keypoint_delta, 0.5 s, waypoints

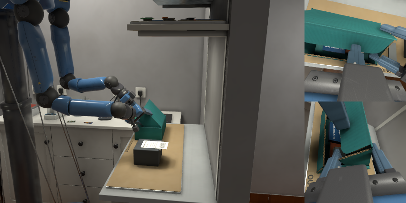R -40 428 1325, 52 40 76, 71 -70 -11, 67. L -67 414 1390, 70 71 -10, -14 0 -99, 0. Base. Camera 562, 0 25 97, 100 0 0

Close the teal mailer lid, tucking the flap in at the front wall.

R500500500503497500496506502 L503502501499500499499500499 B500500500
